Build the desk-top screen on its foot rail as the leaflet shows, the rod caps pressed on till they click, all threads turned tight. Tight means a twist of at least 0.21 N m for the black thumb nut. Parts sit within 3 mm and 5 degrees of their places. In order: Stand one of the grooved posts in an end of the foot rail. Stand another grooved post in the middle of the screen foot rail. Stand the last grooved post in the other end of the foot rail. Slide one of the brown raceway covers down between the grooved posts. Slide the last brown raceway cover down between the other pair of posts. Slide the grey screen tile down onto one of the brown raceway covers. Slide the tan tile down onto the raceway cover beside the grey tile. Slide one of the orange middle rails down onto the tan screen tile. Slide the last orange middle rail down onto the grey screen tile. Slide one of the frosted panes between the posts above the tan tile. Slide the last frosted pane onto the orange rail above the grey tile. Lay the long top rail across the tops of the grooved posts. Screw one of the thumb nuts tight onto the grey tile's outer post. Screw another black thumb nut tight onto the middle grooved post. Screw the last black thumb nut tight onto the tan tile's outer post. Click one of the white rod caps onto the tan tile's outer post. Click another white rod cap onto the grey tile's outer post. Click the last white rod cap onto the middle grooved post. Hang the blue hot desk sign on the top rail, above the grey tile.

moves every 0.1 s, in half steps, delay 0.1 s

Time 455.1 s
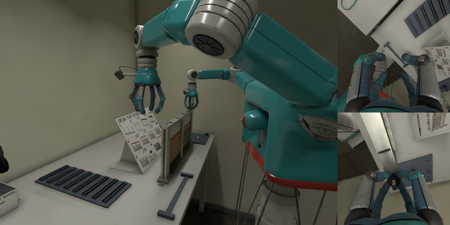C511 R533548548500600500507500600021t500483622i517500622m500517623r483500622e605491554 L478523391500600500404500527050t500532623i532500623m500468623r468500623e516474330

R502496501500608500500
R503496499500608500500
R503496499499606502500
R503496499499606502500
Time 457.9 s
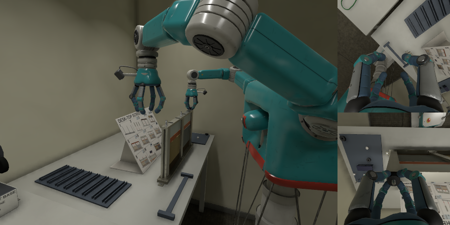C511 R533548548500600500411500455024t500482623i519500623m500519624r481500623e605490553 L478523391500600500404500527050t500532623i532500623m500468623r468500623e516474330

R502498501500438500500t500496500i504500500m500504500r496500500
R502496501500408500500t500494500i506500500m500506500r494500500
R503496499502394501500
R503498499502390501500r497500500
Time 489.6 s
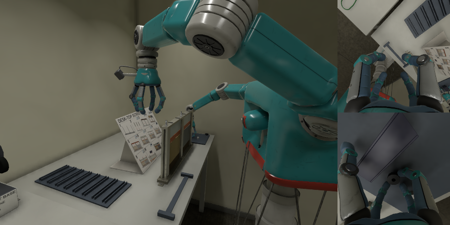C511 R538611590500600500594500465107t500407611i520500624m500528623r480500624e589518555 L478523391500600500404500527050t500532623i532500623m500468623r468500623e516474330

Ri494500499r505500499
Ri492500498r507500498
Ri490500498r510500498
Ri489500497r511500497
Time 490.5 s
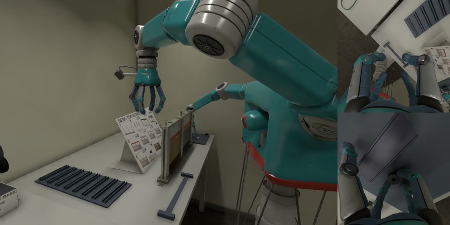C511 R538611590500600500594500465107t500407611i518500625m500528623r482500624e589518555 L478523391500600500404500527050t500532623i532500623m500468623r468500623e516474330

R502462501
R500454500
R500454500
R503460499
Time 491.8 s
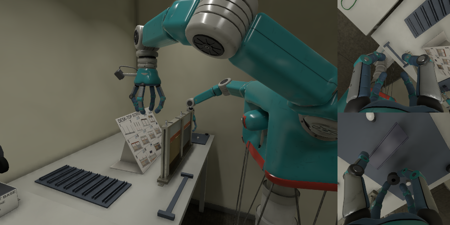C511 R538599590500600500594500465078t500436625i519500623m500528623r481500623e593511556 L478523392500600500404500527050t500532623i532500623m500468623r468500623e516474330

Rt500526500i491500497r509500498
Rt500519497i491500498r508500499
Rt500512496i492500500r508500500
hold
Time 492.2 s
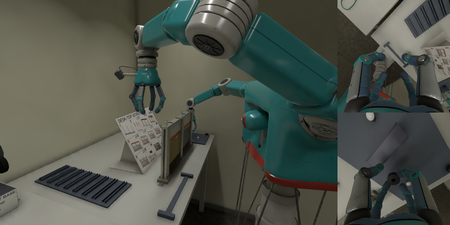C511 R538599590500600500594500465049t500465626i518500623m500528623r482500624e593511556 L478523392500600500404500527050t500532623i532500623m500468623r468500623e516474330

hold
Rt500510500i498500498m500492500r503500498
Rt500503499i491500496m500497499r509500496
Rt500508497i482500491m500488496r519500491
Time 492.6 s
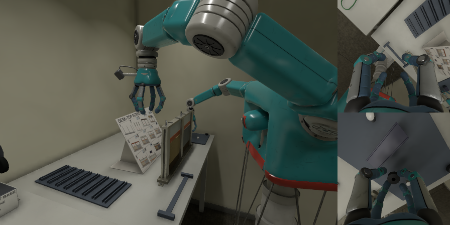C511 R538599590500600500594500465040t500473623i519500625m500527623r482500625e593511556 L478523392500600500404500527050t500532623i532500623m500468623r468500623e516474330

Rt500512493i472500484m500481490r528500483
Rt500516491i467500478m500477487r533500477
Rt500512494i467500478m500483490r533500478
Ri467500478m500485492
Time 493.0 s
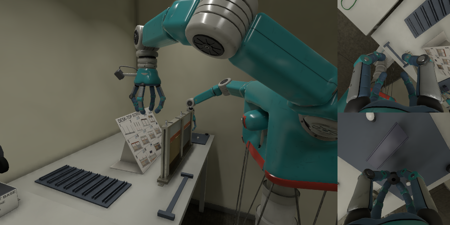C511 R538599590500600500594500465021t500481620i518500624m500516619r484500624e593511556 L478523392500600500404500527050t500532623i532500623m500468623r468500623e516474330

Rr532500479
Rt500507496
hold
hold
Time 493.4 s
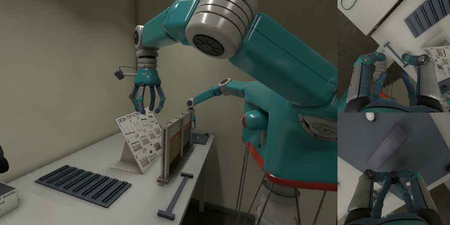C511 R538599590500600500594500465016t500485619i517500624m500514618r484500624e593511556 L478523392500600500404500527050t500532623i532500623m500468623r468500623e516474330

R508500507
R516502516
R525504524
R531506530
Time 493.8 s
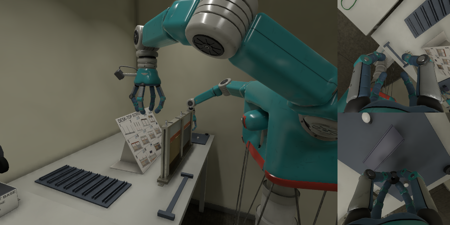C511 R540600592500600500594500465016t500484619i517500624m500514618r484500624e593512556 L478523392500600500404500527050t500532623i532500623m500468623r468500623e516474330

R537510536
R541516541
R533522531
R519524518
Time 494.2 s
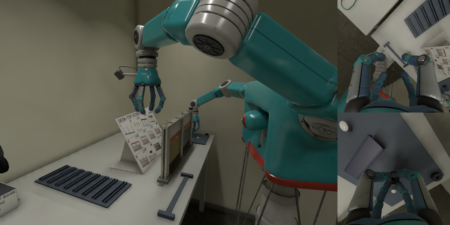C511 R548603600500600500594500465016t500484619i517500624m500514618r484500624e595514556 L478523392500600500404500527050t500532623i532500623m500468623r468500623e516474330

R509522508
R505518503
R502512501
R502508501
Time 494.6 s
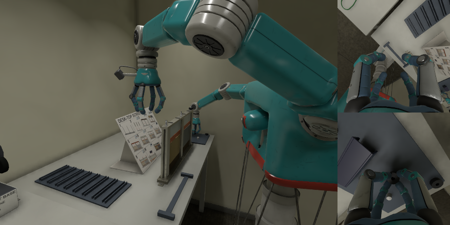C511 R550608602500600500594500465016t500484619i517500624m500514618r484500624e594518556 L478523392500600500404500527050t500532623i532500623m500468623r468500623e516474330

hold
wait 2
R501498498
R500502500
R500504500
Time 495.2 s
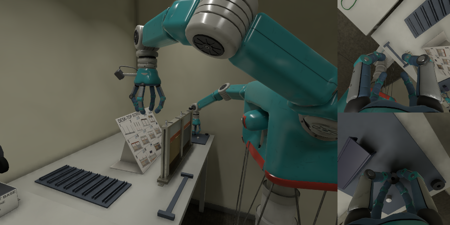C511 R550609602500600500594500465016t500484619i517500624m500514618r484500624e593519556 L478523391500600500404500527050t500532623i532500623m500468623r468500623e516474330

R501504498
R503504499
R503506499
R500498500
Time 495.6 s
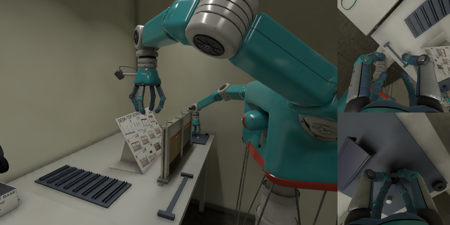C511 R550610602499600500594501465016t500484618i517500624m500514618r484500624e593520556 L478523391500600500404500527050t500532623i532500623m500468623r468500623e516474330

hold
hold
R503498499
hold
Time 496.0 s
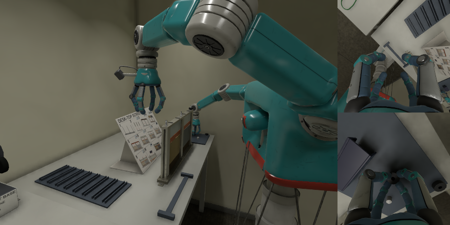C511 R550610602500600500594500465016t500484618i517500624m500514618r484500624e593520556 L478523391500600500404500527050t500532623i532500623m500468623r468500623e516474330

hold
Rt500505498i479500489m500491496r521500489
Rt500501500i496500499m500498500r504500499
Rt500499500i501500500m500501500r499500500
Rt500497500i502500500m500503500r498500500
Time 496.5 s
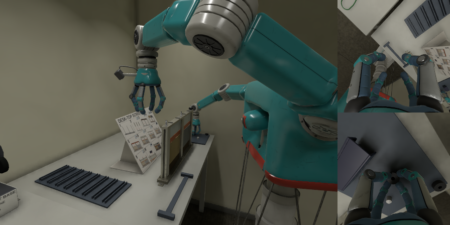C511 R550610602500600500594501465017t500484619i518500625m500515619r483500625e593520556 L478523391500600500404500527050t500532623i532500623m500468623r468500623e516474330

Rt500496500i503500499m500504500r497500499
Rt500493502i507500499m500507501r494500499
Rt500488504i510500499m500508503r489500499
Rt500491503i507500499m500507503r492500499
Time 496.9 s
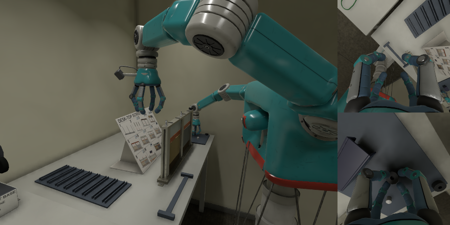C511 R550610602500600500594500465028t500479619i523500624m500520619r479500624e593520556 L478523392500600500404500527050t500532623i532500623m500468623r468500623e516474330

Rt500496502m500505503
Rt500500501m500504502
hold
Rt500500501m500502501
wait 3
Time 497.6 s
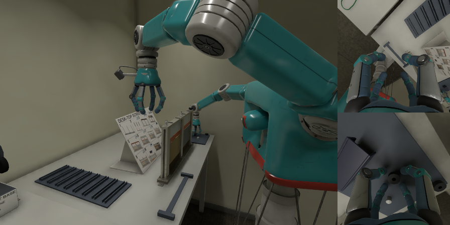C511 R550610602500600500594500465042t500472623i528500623m500527623r472500623e593520556 L478523391500600500404500527050t500532623i532500623m500468623r468500623e516474330

R501500498
R502504497
hold
hold
hold
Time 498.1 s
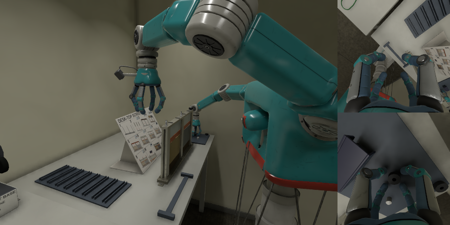C511 R550611602500600500594500465042t500472623i528500623m500527623r472500623e593521556 L478523392500600500404500527050t500532623i532500623m500468623r468500623e516474330

Rt500509500i492500500m500492500r509500500
Rt500503499i496500499m500496499r504500499
Rt500509496i486500495m500486495r514500495
Rt500505500i495500500m500495500r505500500
Rt500502501i498500501m500498501
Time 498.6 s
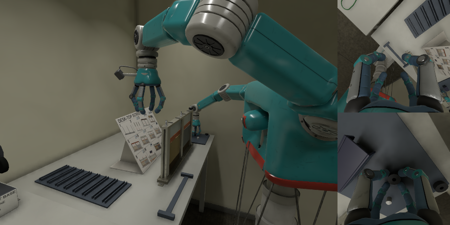C511 R550611602500600500594500465026t500480621i520500621m500519621r481500621e593521556 L478523391500600500404500527050t500532623i532500623m500468623r468500623e516474330

Rt500497501i501500501m500502501r499500501
Rt500505497i490500495m500490495r510500495
Rt500517492i476500487m500476487r524500487
Rt500520490i473500484m500473484r527500484
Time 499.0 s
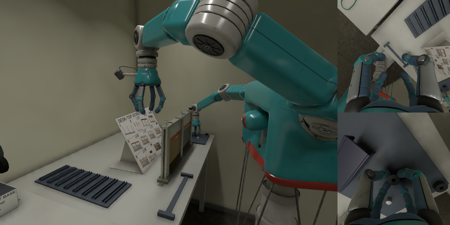C511 R550611602500600500594500465022t500481622i518500621m500517621r483500622e593521556 L478523392500600500404500527050t500532623i532500623m500468623r468500623e516474330

Rt500517491m500475486
Ri475500485
hold
Rm500476485
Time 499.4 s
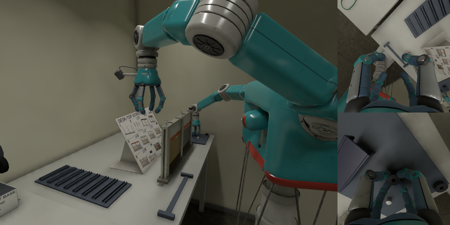C511 R550611602500600500594500465020t500482622i517500621m500516621r484500622e593521556 L478523392500600500404500527050t500532623i532500623m500468623r468500623e516474330

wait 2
R502482501
R500466500
R500450496500496500500
R500440488498490499500
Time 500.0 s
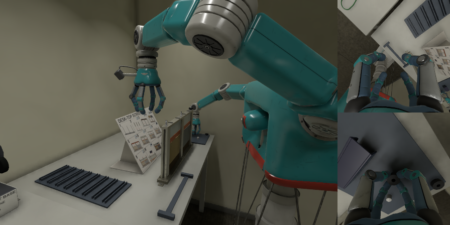C511 R550608602500600500594501465020t500482622i517500621m500516621r484500622e594518556 L478523392500600500404500527050t500532623i532500623m500468623r468500623e516474330

R495434481500480500500
R491434472500468500500
R490436466500464500500
R491440464500464500500
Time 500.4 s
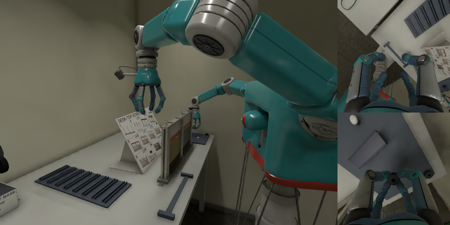C511 R548593597500600500599500483020t500482622i517500621m500516621r484500622e601506557 L478523391500600500404500527050t500532623i532500623m500468623r468500623e516474330

R490442466500464500500
R490442466500464500500
R490442466500464500500
R490442466500464500500
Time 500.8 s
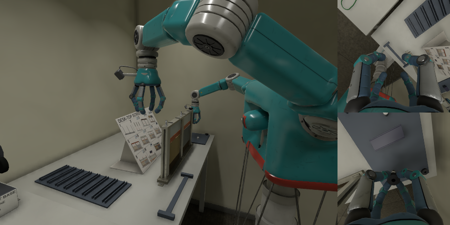C511 R546582590500600500600500507020t500482622i517500621m500516621r484500622e604501556 L478523392500600500404500527050t500532623i532500623m500468623r468500623e516474330

R490442466500464500500
R490444466500464500500
R488444465498464499500
R490442466498466499500
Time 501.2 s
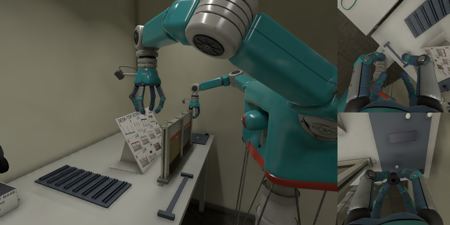C511 R543570583499600501594500534020t500482622i517500621m500516621r484500622e608497555 L478523391500600500404500527050t500532623i532500623m500468623r468500623e516474330

R490442466500466500500
R490442466500464500500
R490442466500464500500
R490444466500464500500
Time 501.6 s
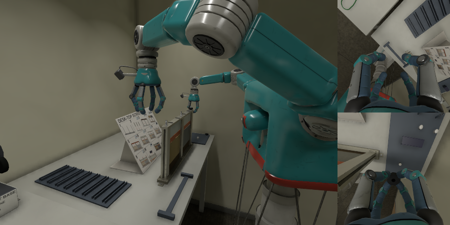C511 R541558575500600500581500558020t500482622i517500621m500516621r484500622e609494554 L478523391500600500404500527050t500532623i532500623m500468623r468500623e516474330

R490446466500464500500
R491448464500464500500
R491454464500464500500
R488460465500464500500i475500486m500475484
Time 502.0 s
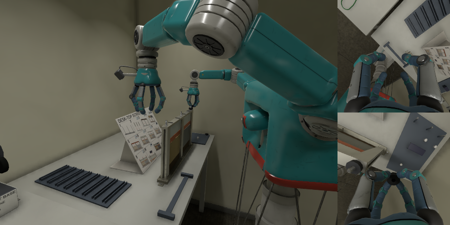C511 R538546568500600500562500578020t500482622i517500621m500516621r484500622e609492554 L478523391500600500404500527050t500532623i532500623m500468623r468500623e516474330

R490470466498464499500
R490480466500464500500
R488488465500466500500
R488492465500464500500
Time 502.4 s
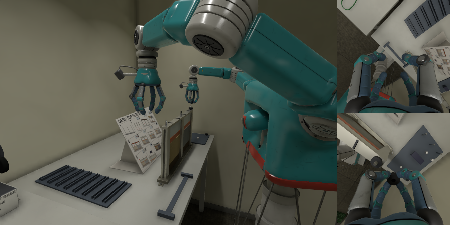C511 R535540560500600500538500592020t500482622i517500622m500516621r484500622e608492554 L478523392500600500404500527050t500532623i532500623m500468623r468500623e516474330

R490494466500464500500
R490494466500464500500
R490494466500464500500
R490494466500464500500e488492497
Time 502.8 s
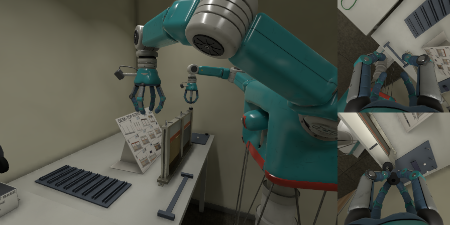C511 R532539552500600500511500599020t500482622i517500622m500516621r484500622e605492554 L478523392500600500404500527050t500532623i532500623m500468623r468500623e516474330

R490496466500464500500e485494498
R488494465500466500500
R490496466500466500500
R489494468499464502500
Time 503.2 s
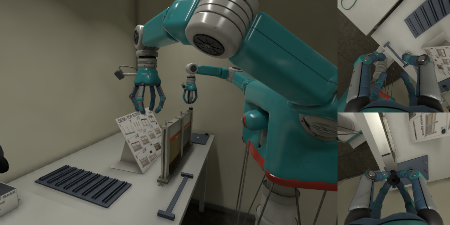C511 R530538545500600500484500599020t500482622i517500622m500516621r484500622e601492554 L478523391500600500404500527050t500532623i532500623m500468623r468500623e516474330

R490494466500464500500
R490494466500464500500
R490494466500464500500
R490494466500464500500
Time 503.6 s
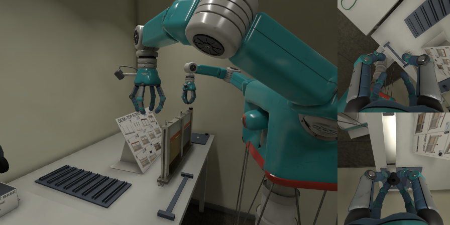C511 R527537537500600500457500590020t500482622i517500622m500516621r484500622e597492554 L478523391500600500404500527050t500532623i532500623m500468623r468500623e516474330

R490494466500464500500
R490494466500464500500
R490494466500464500500
R490496466500464500500
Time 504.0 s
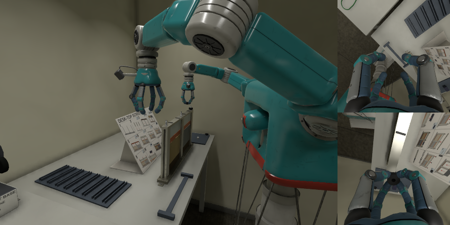C511 R524537529500600500432500573020t500482622i517500622m500516621r484500622e591493553 L478523392500600500404500527050t500532623i532500623m500468623r468500623e516474330

R491494464500464500500
R490494466500464500500
R488494465500466500500e475498492
R489494468500468500500
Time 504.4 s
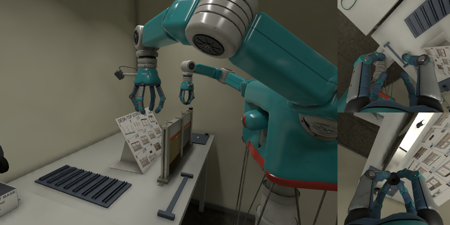C511 R522536522500600500416500554020t500482622i517500622m500516621r484500622e587494552 L478523391500600500404500527050t500532623i532500623m500468623r468500623e516474330

R495494481500480500500
R501496494
R503498499i475500484r524500485
hold
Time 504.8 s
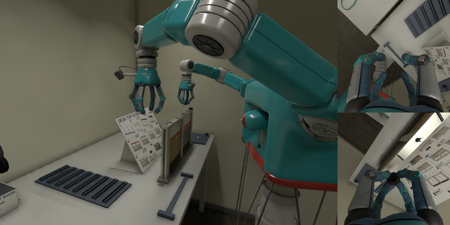C511 R520536518500600500409500540020t500482622i517500622m500516621r484500622e584493551 L478523392500600500404500527050t500532623i532500623m500468623r468500623e516474330

R499498497500496500500
R496496486500484500500
R493494473500472500500
R490494466502466501500
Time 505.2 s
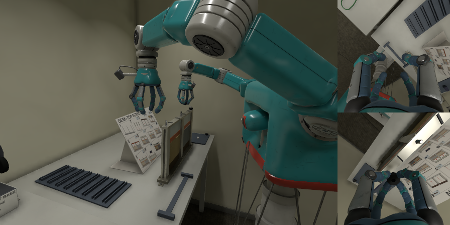C511 R519536517500600500407500535020t500482622i517500622m500516621r484500622e582494550 L478523392500600500404500527050t500532623i532500623m500468623r468500623e516474330

R488494465502464501500
R490494466500464500500
R491494464500464500500
R491494464500464500500
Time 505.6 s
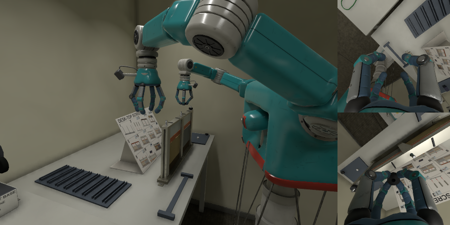C511 R517535509500600500400500509020t500482622i517500622m500516621r484500622e576495548 L478523391500600500404500527050t500532623i532500623m500468623r468500623e516474330

R490494466500464500500
R489494468500464500500
R491494469500466500500
R493494473500472500500e479498488
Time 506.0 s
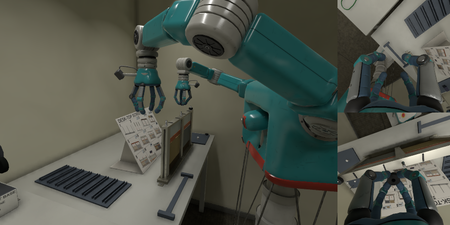C511 R514534502500600500402500482020t500482622i517500622m500516621r484500622e570495545 L478523391500600500404500527050t500532623i532500623m500468623r468500623e516474330

R494496478500478500500e484492488
R496496484499484502500e490500494
R500496488500488500500e491502495
R500498493500492500500
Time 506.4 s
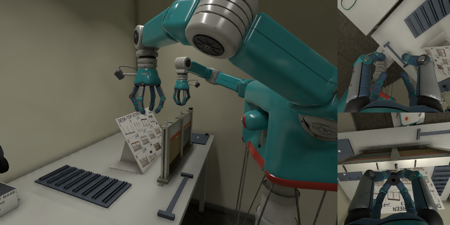C511 R512534497500600500407500464020t500482622i517500622m500516621r484500622e566495543 L478523391500600500404500527050t500532623i532500623m500468623r468500623e516474330

R500498493500494500500
hold
hold
R502496501
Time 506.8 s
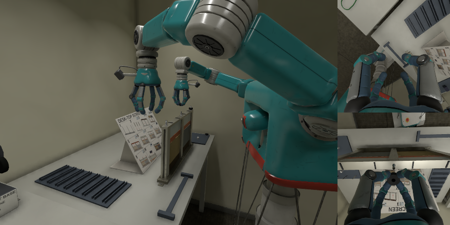C511 R512534495500600500408500460020t500482622i517500622m500516621r484500622e565495542 L478523391500600500404500527050t500532623i532500623m500468623r468500623e516474330

hold
hold
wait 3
R504512498
R505526496
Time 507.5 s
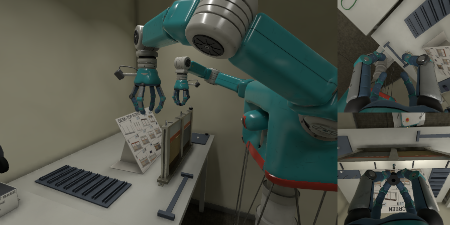C511 R512534496500600500408500460020t500482622i517500622m500516621r484500622e565495542 L478523391500600500404500527050t500532623i532500623m500468623r468500623e516474330

R505528499
R505520499
R504514498
R503508499
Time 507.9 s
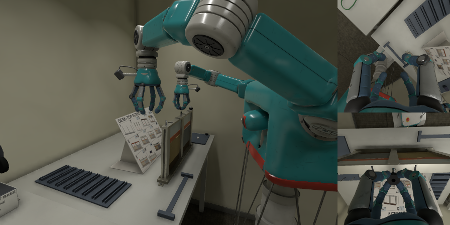C511 R513540495500600500408500460020t500482622i517500622m500516621r484500622e565497543 L478523392500600500404500527050t500532623i532500623m500468623r468500623e516474330

R503502499m500475483r524501486
hold
hold
R501498498
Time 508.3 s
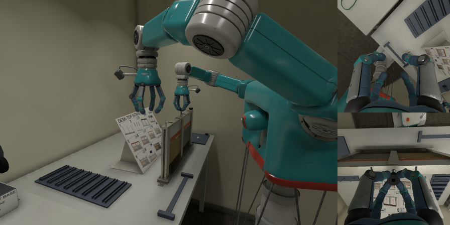C511 R513541495500600500408500460020t500482622i517500622m500515621r484500622e565498543 L478523391500600500404500527050t500532623i532500623m500468623r468500623e516474330

R500500500
R502504501
R503506499
R503508499
R503510499
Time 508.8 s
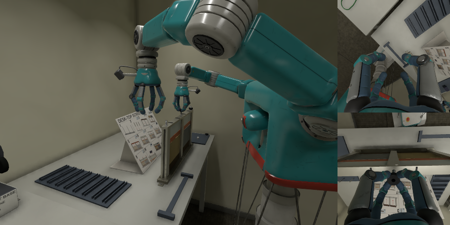C511 R513542495500600500408500460020t500482622i517500622m500515621r484500622e565499543 L478523391500600500404500527050t500532623i532500623m500468623r468500623e516474330

R502508501
R502508501
R501508498
R501508498
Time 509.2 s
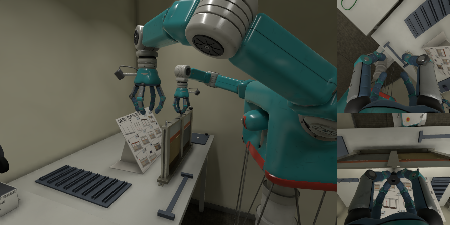C511 R513545495500600500408500460020t500482622i517500622m500515621r484500622e566500544 L478523391500600500404500527050t500532623i532500623m500468623r468500623e516474330

R502508501
R502510501
R501510498
R500510500
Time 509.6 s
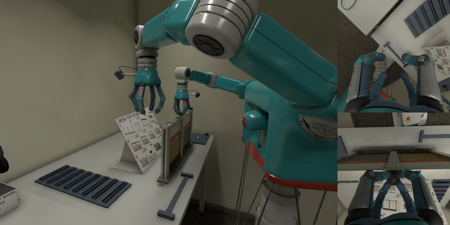C511 R513547495500600500408500460020t500482622i517500622m500515621r484500622e565501544 L478523391500600500404500527050t500532623i532500623m500468623r468500623e516474330

R500498500
hold
hold
hold
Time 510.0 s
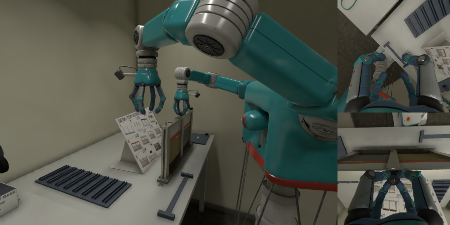C511 R513547495501600500408501460020t500482622i517500621m500515621r484500622e565501544 L478523391500600500404500527050t500532623i532500623m500468623r468500623e516474330

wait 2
R500498500499502502500
R500498500499530502500
R500498500500568500500
R500498500500588500500
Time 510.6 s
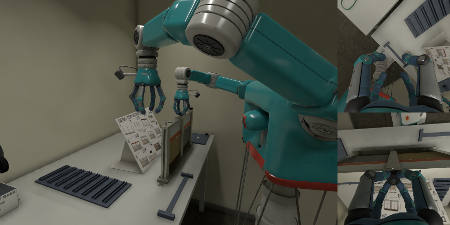C511 R513547495500600500403500475020t500482622i517500621m500515621r484500622e565501544 L478523392500600500404500527050t500532623i532500623m500468623r468500623e516474330

R500498500499592502500
R500498500499592502500
R501498498500592500500
R501498498500592500500
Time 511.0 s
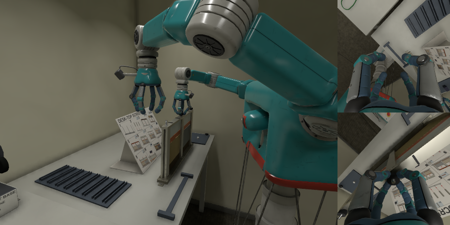C511 R513547495500600500406500535020t500482622i517500621m500515621r483500622e566500544 L478523392500600500404500527050t500532623i532500623m500468623r468500623e516474330

R501496498499590502500
R501496498499590502500
R499498497499592502500
R499498497499592502500
